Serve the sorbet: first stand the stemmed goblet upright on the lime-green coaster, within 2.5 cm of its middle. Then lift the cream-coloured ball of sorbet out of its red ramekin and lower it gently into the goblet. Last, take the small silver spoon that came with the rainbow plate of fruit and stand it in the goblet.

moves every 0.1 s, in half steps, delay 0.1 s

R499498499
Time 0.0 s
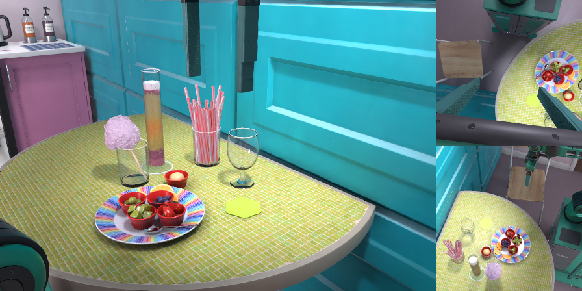C522 R501531403500600500441500580128e425457329

R501506516499506501500
R505520544497516503500
R509536576497526505500
R509546597497536505500
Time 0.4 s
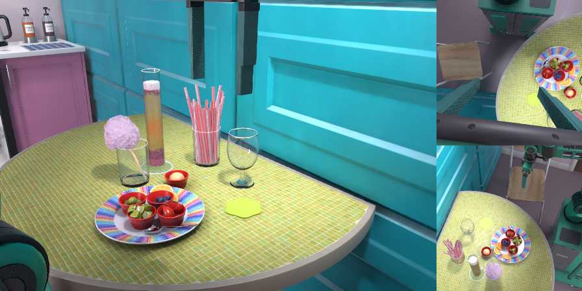C522 R502535411498600498449500586128e431457336

R511552611497540508500
R511554614498542510500
R515558616498542510500
R512558618500542508500
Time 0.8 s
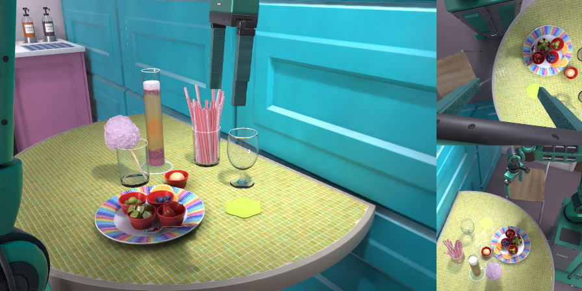C522 R505546435491600496476501597128e445459357

R513560623501544510500
R515558621504544510500
R516558623504544510500
R513554620504542510500
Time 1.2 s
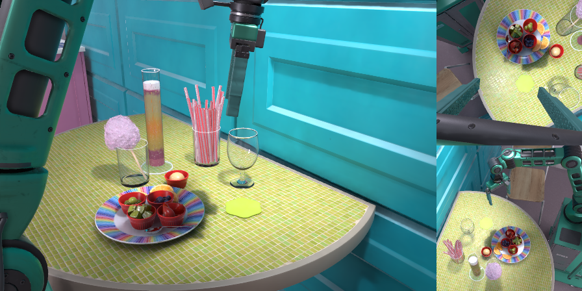C522 R508558460484599500507501600128e463468374

R514556624504544510500
R516554620505544509500
R516556623507544507500
R517556624507544507500
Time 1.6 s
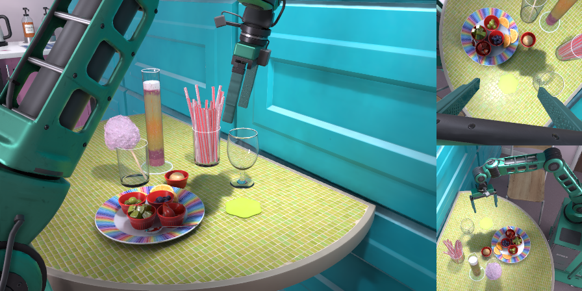C522 R512570486478597507537501593128e478482389

R516554623507542507500
R515548610508538506500
R512540591507532505500
R510530571507526505500
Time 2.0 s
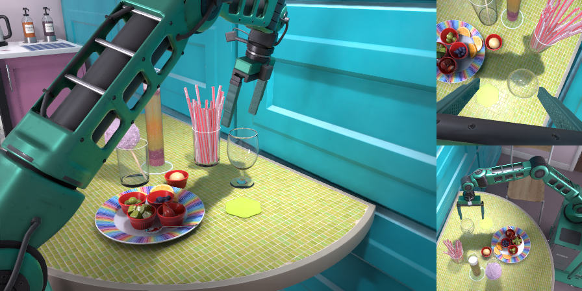C522 R515581509476596516561501579128e486497403

R506516546505516503500
R503504519
hold
R497498497501500499500
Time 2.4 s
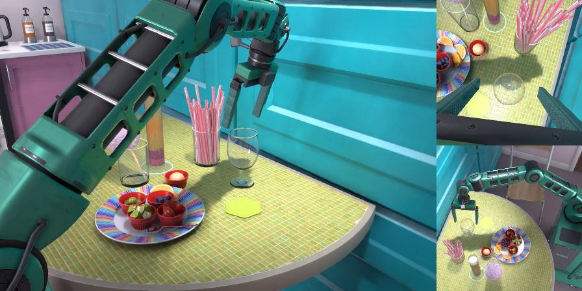C522 R516583515476595520566501575128e488502407

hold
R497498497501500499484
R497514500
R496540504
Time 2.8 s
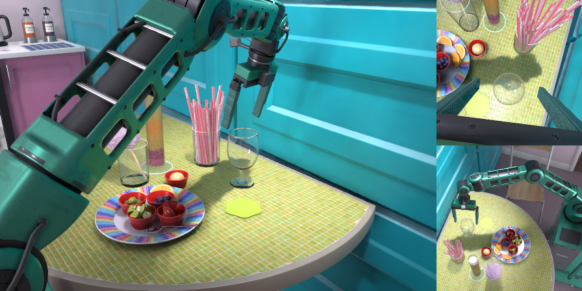C522 R516584515477595521566500575121e488501406

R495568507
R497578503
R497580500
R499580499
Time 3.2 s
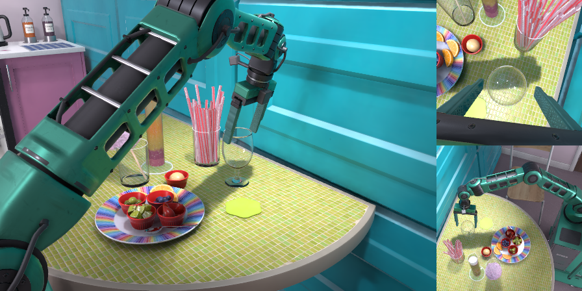C522 R516600516477595521566500575112e489505409

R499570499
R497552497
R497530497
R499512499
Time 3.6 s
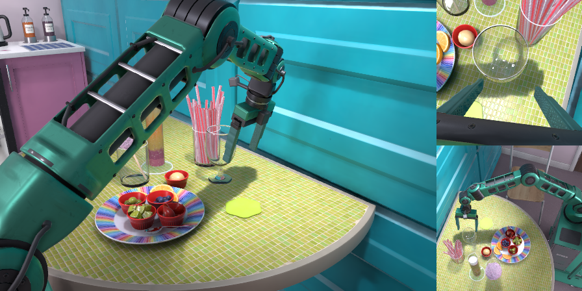C522 R516612516477595521566500575112e491509411

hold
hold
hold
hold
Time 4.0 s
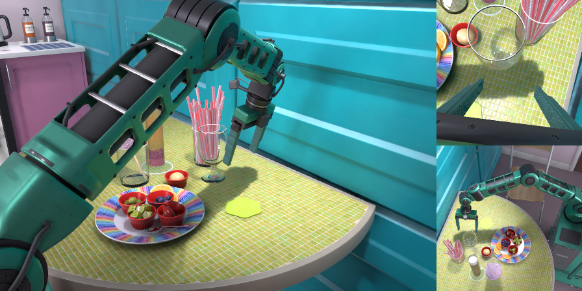C522 R516612516477595521566500575112e491509411

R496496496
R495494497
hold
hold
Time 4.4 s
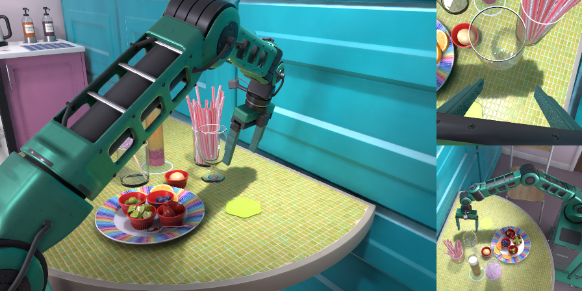C522 R516612516477595521566500575112e491509411

hold
R482498492500508500500
R464498487500518500500
R445498490501524499500
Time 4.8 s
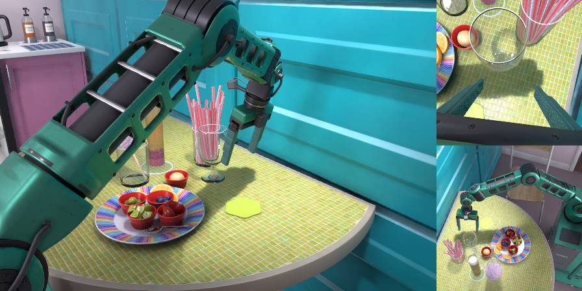C522 R512612515478595522571500571112e490505409

R444500497499526499500e478488506
R438498512500522500500e476502521
R442498525500516500500e481518530
R451500536500510500500
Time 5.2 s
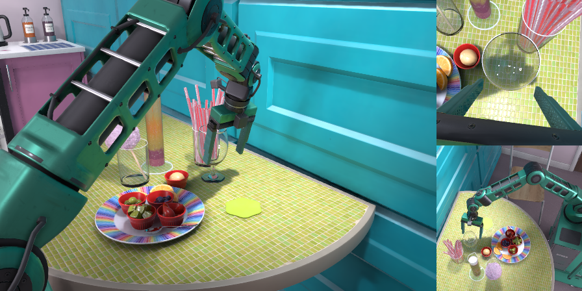C522 R501612517482595525581500559112e483500409

R462498539500508500500
R474498534
R479498524500504500500
R487498512
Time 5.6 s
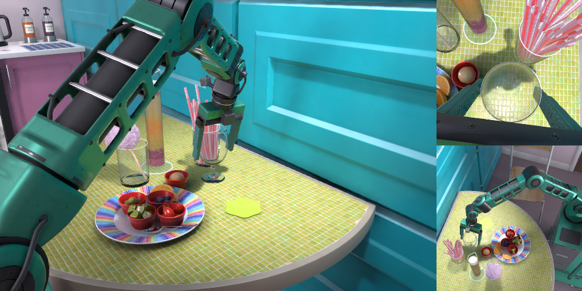C522 R495612525483595525583500555112e480503413

hold
hold
R499498499
R499498499500500500496
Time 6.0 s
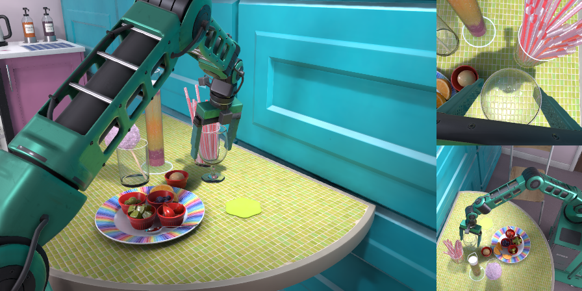C522 R494612525483595526584500555112e480503414

hold
hold
hold
hold
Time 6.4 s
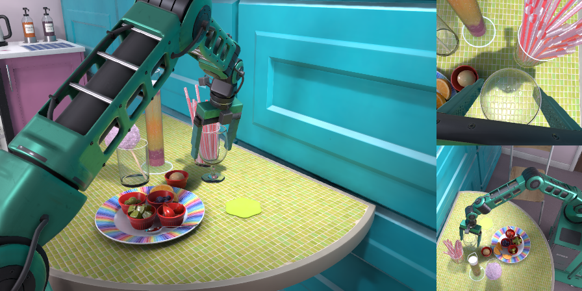C522 R494612525483595525584500555108e480503414

R499498499501500499496
hold
R497496500500500500496
R497496500
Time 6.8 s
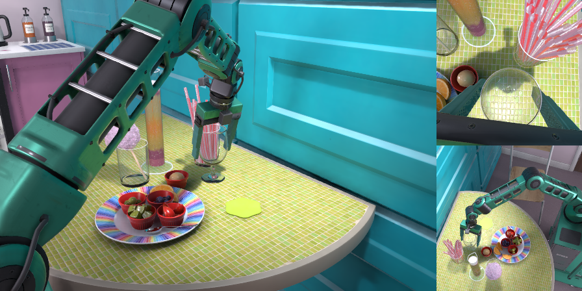C522 R494612525484595526584500555100e480503414

R497498497500500500496
R497498497
R499498499500500500496
hold
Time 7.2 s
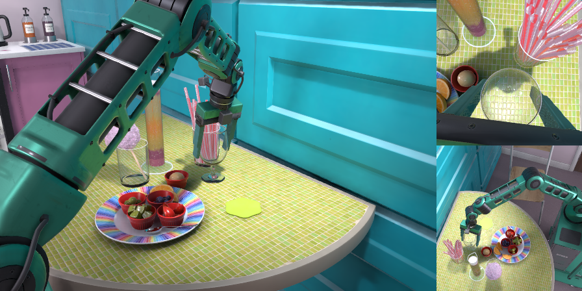C522 R494612525483595526584500555092e480503414

R499498499500500500496
hold
R499498499500500500496
hold
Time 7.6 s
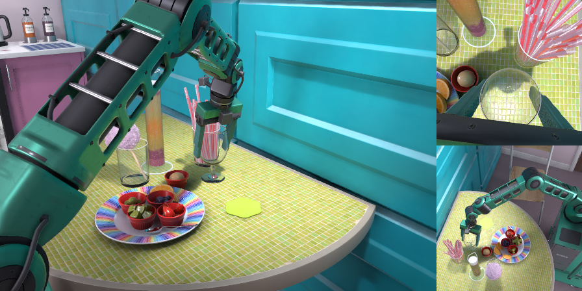C522 R494612525483595526584500555092e480503414

hold
hold
hold
hold
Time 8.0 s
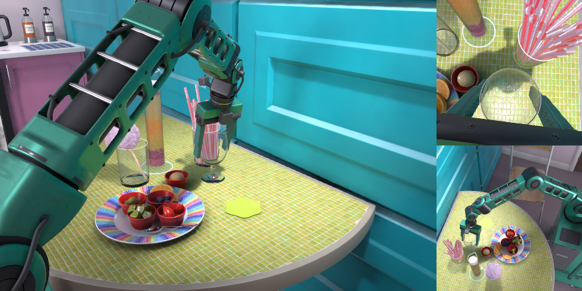C522 R494612525483595526583500555092e480503414

hold
R503474489
R510452478
R521444452
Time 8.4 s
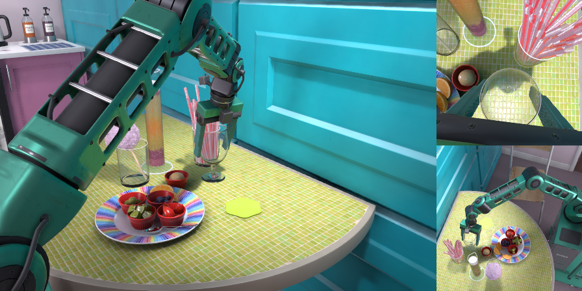C522 R495608523483595526584500555092e480500411

R532462428
R540476413
R542486409
R542494406
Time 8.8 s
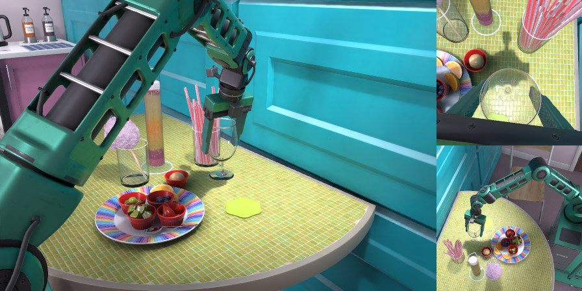C522 R503603507483595526584500555092e483491398

R543492405
R543494407
R540498413500498500500
R537514421e525504480
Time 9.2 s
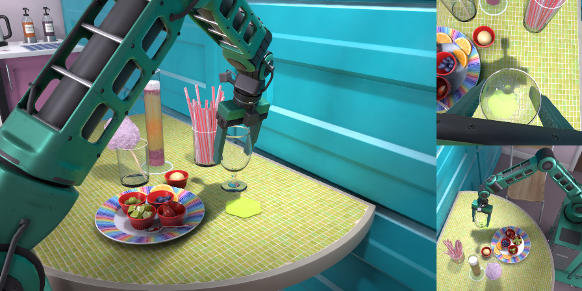C522 R512603488483595526583499555092e485484386

R524530440e527516497
R513536467e529528514
R505532485
R497518497
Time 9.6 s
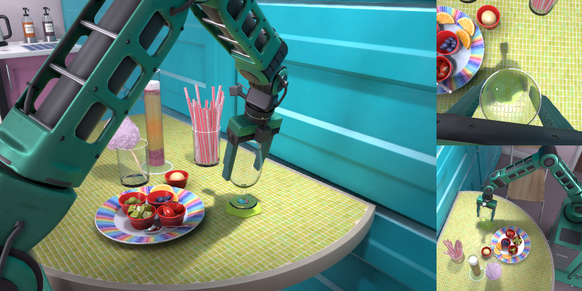C522 R516610480483595526583500556092e487484383

R499504499
hold
hold
hold
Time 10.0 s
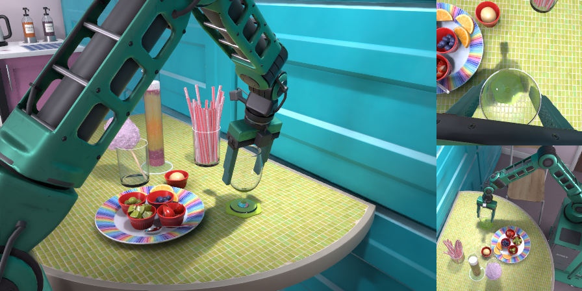C522 R516611480483595526583500556092e487484384

R499498499500502500500
R499500499
R499504499
R499504499
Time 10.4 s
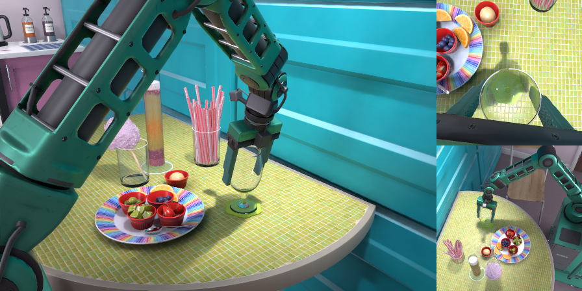C522 R516611480483595526584500555092e487484384

R499496499
hold
hold
hold
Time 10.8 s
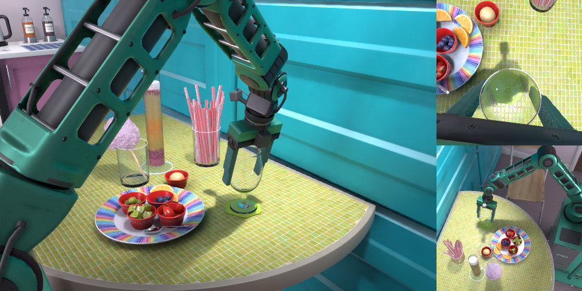C522 R516611480483595526584500555092e487484384

hold
hold
R497498497501500501536
hold
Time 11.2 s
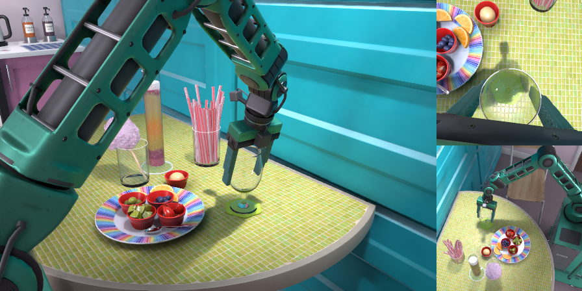C522 R516611480483595526584500555092e488484384

hold
R497498500
hold
hold
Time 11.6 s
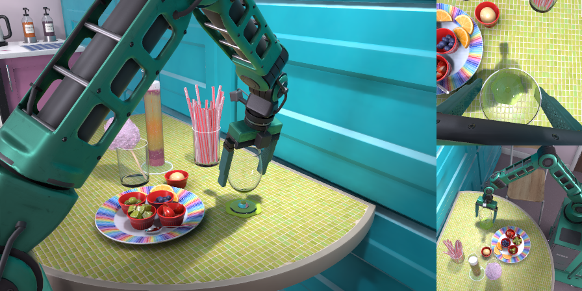C522 R516612480483595526584500555128e488484384

hold
hold
R499470499499500499500
R499438499
